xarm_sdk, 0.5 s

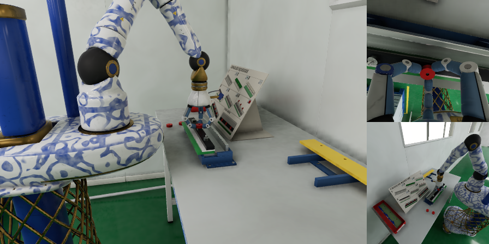R 383 166 74, -2 0 -100, -34 -94 1, 28, tips 0 -23 132, 20 5 132, -18 12 132. Base. Camera 165 -772 406, 16 94 -30, 98 -18 -4
arm.set_servo_cartesian([382.9, 166.2, 74.4, 179.6, 1.0, -20.1])
arm.set_gripper_position(166)
arm.move_thumb(0.0, -22.7, 132.1)
arm.move_index(20.2, 4.9, 132.4)
arm.move_middle(-18.5, 12.3, 132.5)
base.move(0.0, 0.0, 0.0)

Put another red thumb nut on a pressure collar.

arm.set_servo_cartesian([379.2, 215.2, 108.9, 179.8, 0.5, 3.7])
arm.set_gripper_position(246)
arm.move_thumb(0.0, -29.0, 132.2)
arm.move_index(24.7, 14.0, 132.8)
arm.move_middle(-24.5, 14.3, 132.5)
